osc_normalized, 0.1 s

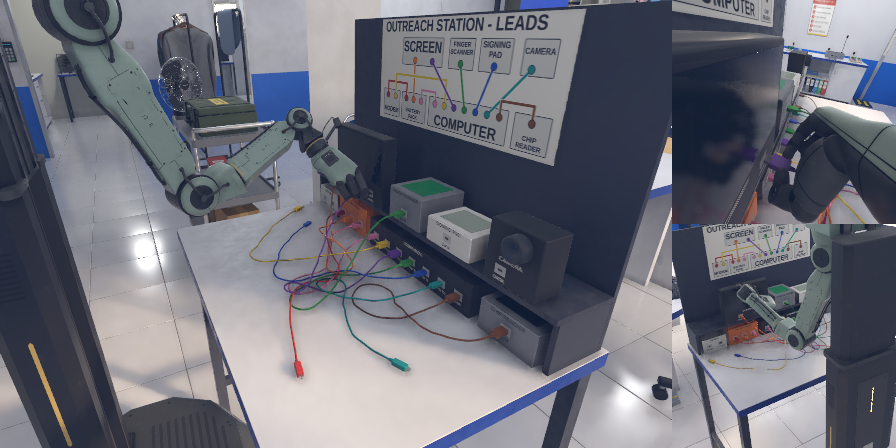R 654 38 149, 47 -1 -88, 3 -100 3, 7, tips 24 38 129, 24 72 131, 8 54 74, -14 53 67. Camera 172 -937 566, 35 84 -42, 92 -39 -1

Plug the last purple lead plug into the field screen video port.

[0.013, 0.001, -0.001, 0.000, 0.000, 0.000, 1.00, 0.000, 0.000, 0.000, 0.000, 0.000, 0.000, 0.000, 0.000, 0.000, 0.000, 0.000, 0.000]
